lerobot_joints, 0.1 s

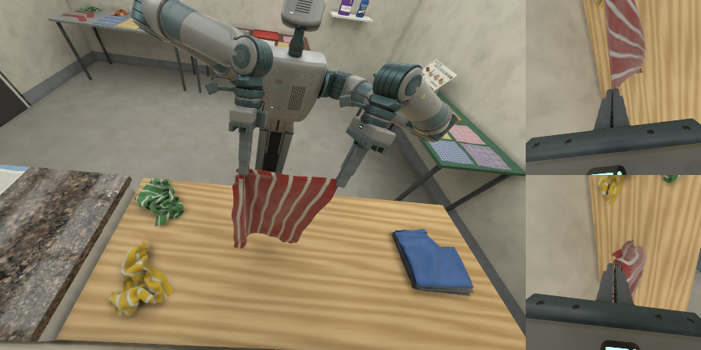R joints 132 29 -113 96 -74 75 -19, 672 -144 1353, 37 1 -93, -91 18 -36, 3. L joints 101 31 -67 97 86 -100 -27, 673 126 1350, 37 -15 -92, -93 1 -37, 2. Torso joints 831. Base. Camera 1011 -113 1752, -63 4 -77, -6 99 11
{"right_j1.pos": 131.6, "right_j2.pos": 28.9, "right_j3.pos": -112.9, "right_j4.pos": 95.8, "right_j5.pos": -73.5, "right_j6.pos": 75.0, "right_j7.pos": -18.6, "right_grip.pos": 3, "left_j1.pos": 101.0, "left_j2.pos": 31.1, "left_j3.pos": -67.1, "left_j4.pos": 96.7, "left_j5.pos": 86.1, "left_j6.pos": -100.1, "left_j7.pos": -27.1, "left_grip.pos": 1, "t1.pos": 830.7, "forward.pos": 0.0, "left.pos": 0.0, "turn_left.pos": 0.0}

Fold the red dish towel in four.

{"right_j1.pos": 131.4, "right_j2.pos": 29.3, "right_j3.pos": -112.4, "right_j4.pos": 96.0, "right_j5.pos": -74.0, "right_j6.pos": 75.7, "right_j7.pos": -30.4, "right_grip.pos": 5, "left_j1.pos": 101.2, "left_j2.pos": 31.1, "left_j3.pos": -67.2, "left_j4.pos": 96.5, "left_j5.pos": 86.0, "left_j6.pos": -100.6, "left_j7.pos": -27.2, "left_grip.pos": 0, "t1.pos": 829.3, "forward.pos": -0.1, "left.pos": 0.0, "turn_left.pos": 0.0}
